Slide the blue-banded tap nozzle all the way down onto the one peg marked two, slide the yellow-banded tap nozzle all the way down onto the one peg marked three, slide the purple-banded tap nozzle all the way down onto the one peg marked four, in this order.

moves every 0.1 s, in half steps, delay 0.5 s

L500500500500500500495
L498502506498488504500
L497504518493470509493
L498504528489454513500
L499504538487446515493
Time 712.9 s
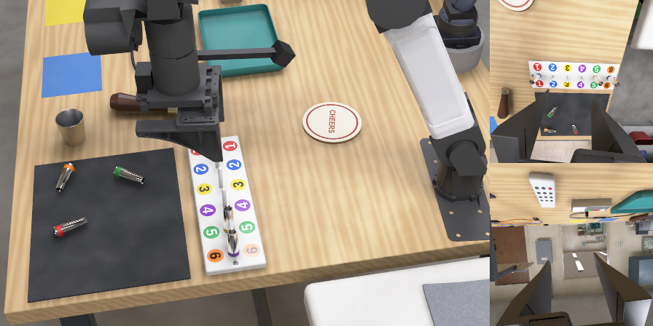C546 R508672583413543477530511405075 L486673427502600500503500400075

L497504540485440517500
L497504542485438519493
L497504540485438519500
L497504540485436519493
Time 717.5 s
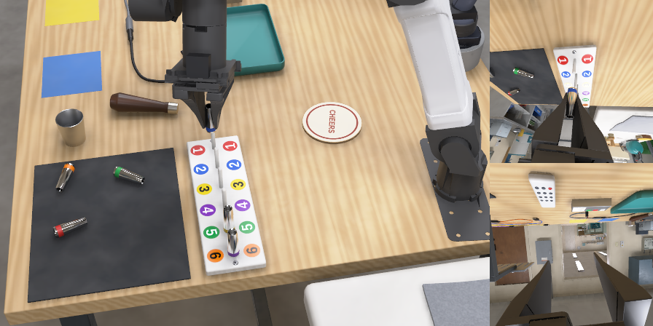C546 R508672583413543477530511405075 L482681439497591460600500492015

hold
L500500500500500504500
L502502502502500506500
L502510500
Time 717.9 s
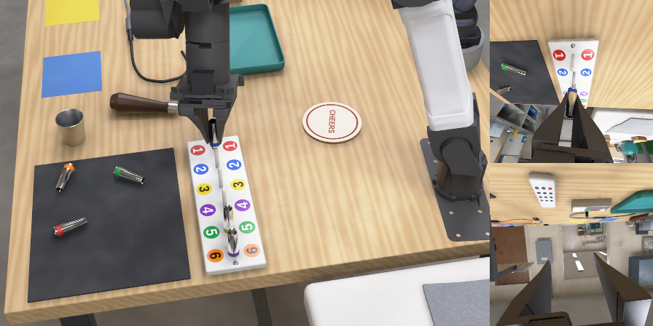C546 R508672583413543477530511405075 L483684437498591459600499494015

L500518502
L500528498
L500536498
L500540502
L500538502
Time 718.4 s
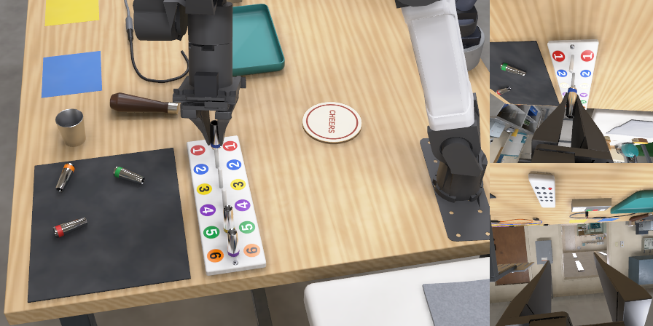C546 R508672583413543477530511405075 L483686437496592460600501494015

L500530500
L500522500
hold
L500508502
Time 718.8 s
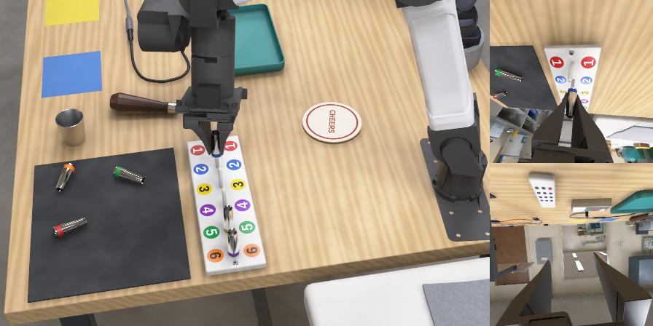C546 R508672583413543477530511405075 L483692437496592460600502494015

hold
hold
L500506500500498500518
hold
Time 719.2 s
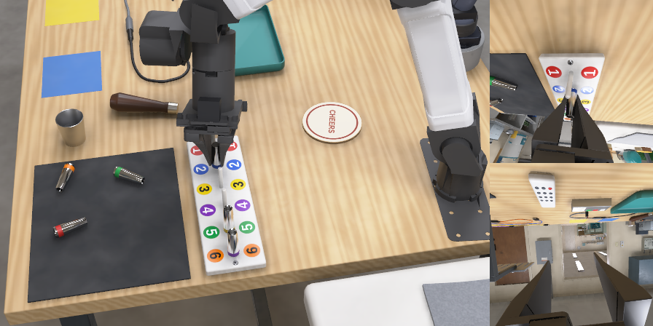C546 R508672583413543477530511405075 L483696437495592460600502494015

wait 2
L502500500
L502488502
L502468504
L497444508
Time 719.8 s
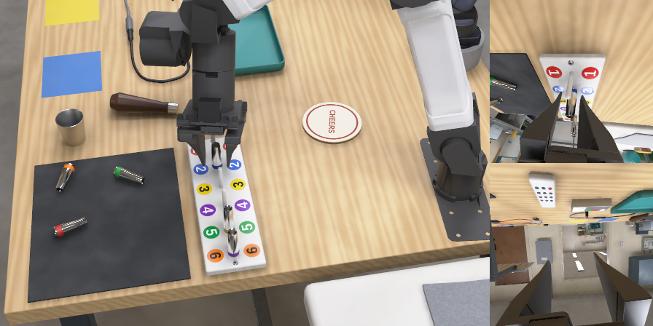C546 R508672583413543477530511405075 L483696437495592460600503494033

L498434494502496502500
L502438468502488502500
L507454437502478500500
L507472411502468500500
L509486403502464500500
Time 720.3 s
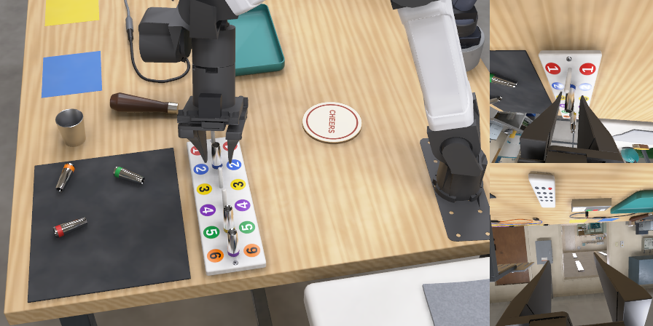C546 R508672583413543477530511405075 L484691437497591460600501495033

L513490405502466500500
L512498423502472500500
L510510447502482500500
L508516469500490500500
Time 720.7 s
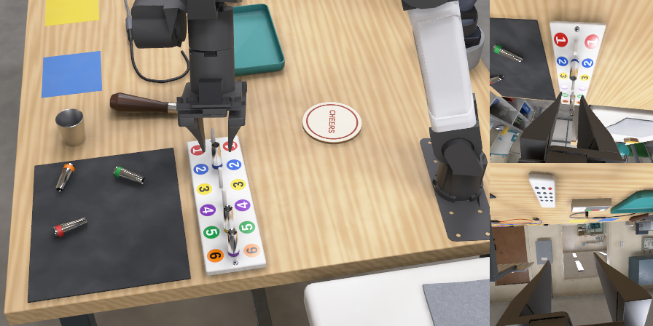C546 R508672583413543477530511405075 L484682426502592461600501508033

L507518485
L504514496
L502510500
hold
